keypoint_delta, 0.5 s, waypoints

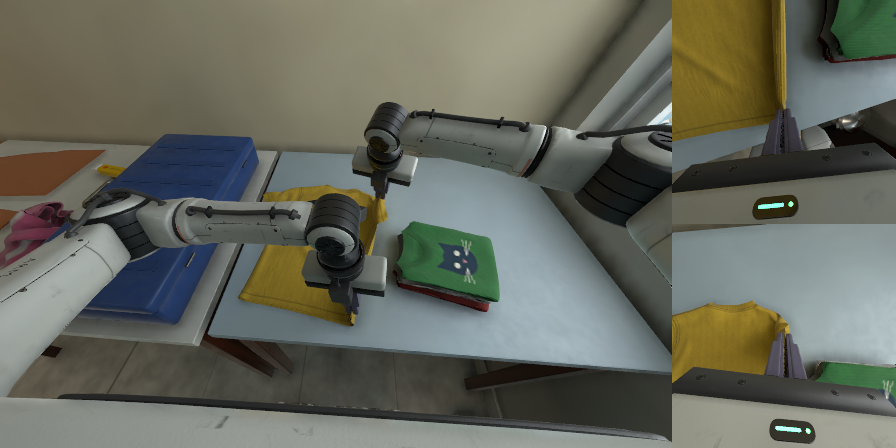R 124 417 462, 15 91 39, 93 0 -37, 3. L 35 468 170, 14 99 -3, 97 -15 -20, 3. Base. Head 3 50. Camera 1313, 0 76 64, 100 0 0

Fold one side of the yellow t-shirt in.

R463494497492489518486489528 L471497506526492495519498497 E500499
